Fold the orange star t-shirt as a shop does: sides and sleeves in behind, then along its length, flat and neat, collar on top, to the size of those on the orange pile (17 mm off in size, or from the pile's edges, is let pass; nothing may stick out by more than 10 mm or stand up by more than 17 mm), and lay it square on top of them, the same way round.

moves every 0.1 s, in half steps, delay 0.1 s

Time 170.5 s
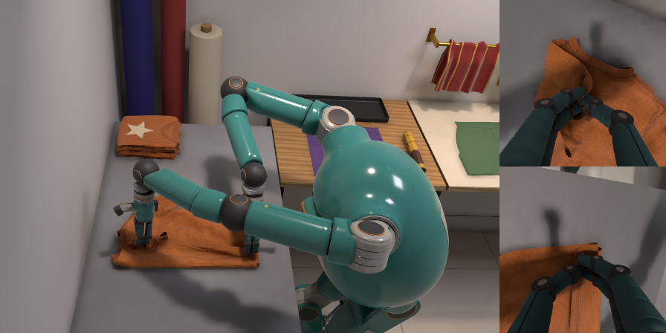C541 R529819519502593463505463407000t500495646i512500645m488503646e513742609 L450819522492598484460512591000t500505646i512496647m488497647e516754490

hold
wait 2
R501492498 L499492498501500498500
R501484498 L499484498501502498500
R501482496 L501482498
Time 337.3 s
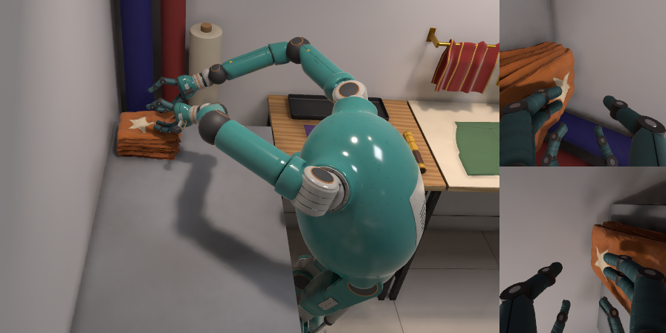C541 R444787662409533475534594502060t500461645i512538646m488539646e568745686 L447789634410533529465406498060t500539645i512462646m488462647e499735551

R481500481 L520460456499496489500
R481502481 L520464454498496487500e490448464
R480502483 L520462456498496487500
R480502483 L519462458499496489500
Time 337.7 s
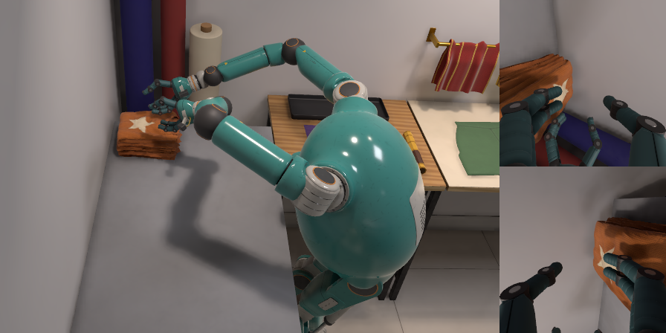C541 R440787658409533475534594502060t500461645i512538646m488539646e564745684 L452780625413541526457410498060t500539645i512462646m488462647e496724543

R480502483 L520464456499496489500
R481502481 L517466459499496489500
R488510490 L510478476498496493500
R497518497 L504494493
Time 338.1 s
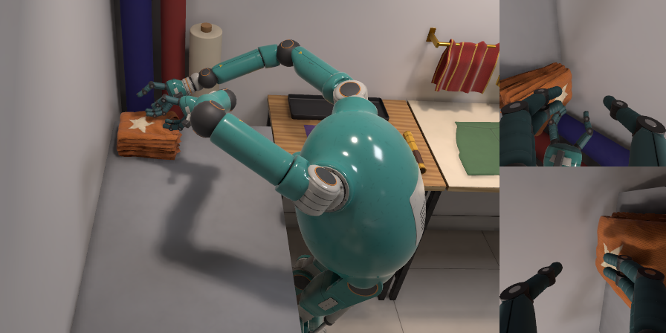C541 R436787654409533474534594502060t500461645i512538646m488539646e559745681 L455773616415548524450413497060t500539645i512462646m488462647e495716534

R501522502
R501520502
R500520500
R501520498
